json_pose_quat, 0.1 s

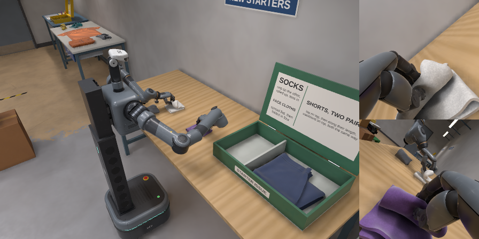R 497 -218 52, -4 43 -90, -9 90 43, 1, tips 18 45 119, 25 62 125, 6 63 126, -13 54 121. L 497 185 51, 41 -1 -91, -91 4 -41, 1, tips 18 -45 120, 25 -63 125, 6 -62 125, -13 -54 121. Base. Camera -310 -1376 1076, 40 72 -56, 85 -52 -6
{"right": {"position": [0.497, -0.218, 0.052], "rotation": [0.010, 0.047, -0.974, -0.219], "gripper": 0.001, "thumb": [0.018, 0.045, 0.119], "index": [0.025, 0.062, 0.125], "middle": [0.006, 0.063, 0.126], "ring": [-0.013, 0.054, 0.121]}, "left": {"position": [0.497, 0.185, 0.051], "rotation": [0.148, -0.676, 0.706, -0.148], "gripper": 0.001, "thumb": [0.018, -0.045, 0.120], "index": [0.025, -0.063, 0.125], "middle": [0.006, -0.062, 0.125], "ring": [-0.013, -0.054, 0.121]}, "base": [0.000, 0.000, 0.000]}

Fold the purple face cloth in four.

{"right": {"position": [0.498, -0.228, 0.053], "rotation": [0.012, 0.046, -0.971, -0.236], "gripper": 0.000, "thumb": [0.021, 0.068, 0.107], "index": [0.023, 0.039, 0.116], "middle": [0.006, 0.049, 0.120]}, "left": {"position": [0.487, 0.185, 0.051], "rotation": [0.155, -0.674, 0.706, -0.155], "gripper": 0.000, "thumb": [0.021, -0.068, 0.107], "index": [0.023, -0.039, 0.115], "middle": [0.006, -0.048, 0.119]}}
